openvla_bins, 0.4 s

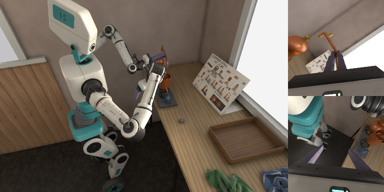R -3 -15 1053, -25 41 88, 81 -40 42, 108. L 143 -295 1253, 87 -43 23, 3 -43 -90, 12. Base. Camera 914, -6 -78 -62

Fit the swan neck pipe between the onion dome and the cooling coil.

128 128 127 128 128 128 216 129 128 127 128 128 128 0 118 128 135
